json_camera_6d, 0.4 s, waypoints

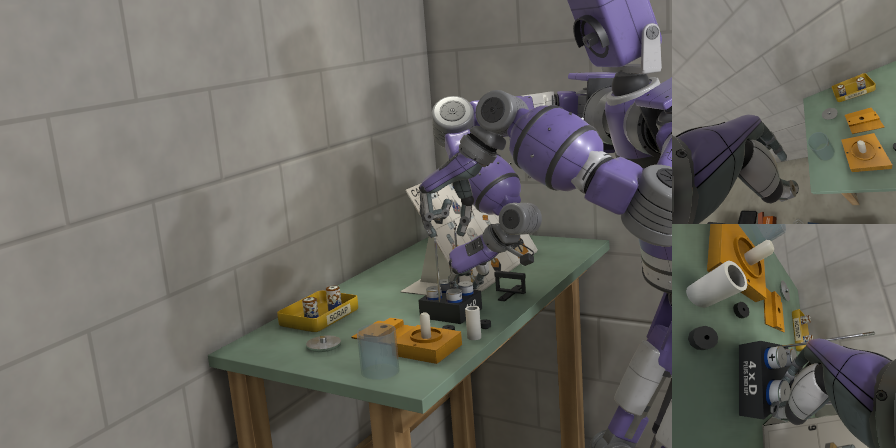R 294 139 1793, 5 65 76, -99 12 -3, 15, tips 16 27 124, 15 68 126, 7 45 63, -10 43 56. L 192 9 1374, 10 97 24, 97 -4 -23, 20, tips 15 -23 124, 15 -72 126, 6 -43 74, -10 -41 66. Base. Camera 643, -11 -97 -23
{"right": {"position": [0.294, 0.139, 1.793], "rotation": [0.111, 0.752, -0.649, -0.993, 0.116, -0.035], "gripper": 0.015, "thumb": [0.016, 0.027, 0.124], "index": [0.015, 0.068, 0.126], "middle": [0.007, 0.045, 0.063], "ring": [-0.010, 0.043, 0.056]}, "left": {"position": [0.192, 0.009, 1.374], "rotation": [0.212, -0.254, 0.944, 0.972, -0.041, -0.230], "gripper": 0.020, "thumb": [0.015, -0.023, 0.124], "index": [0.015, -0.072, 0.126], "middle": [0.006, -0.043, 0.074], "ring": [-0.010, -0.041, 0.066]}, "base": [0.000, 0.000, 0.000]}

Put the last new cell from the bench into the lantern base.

{"right": {"position": [0.293, 0.139, 1.793], "rotation": [0.111, 0.752, -0.650, -0.993, 0.117, -0.035], "gripper": 0.020, "thumb": [0.016, 0.024, 0.124], "index": [0.016, 0.072, 0.126], "middle": [0.007, 0.044, 0.063], "ring": [-0.010, 0.043, 0.056]}, "left": {"position": [0.192, 0.009, 1.373], "rotation": [0.221, -0.253, 0.942, 0.970, -0.040, -0.238], "gripper": 0.019, "thumb": [0.015, -0.023, 0.124], "index": [0.015, -0.071, 0.126], "middle": [0.006, -0.043, 0.074], "ring": [-0.010, -0.040, 0.065]}, "base": [0.000, 0.000, 0.000]}
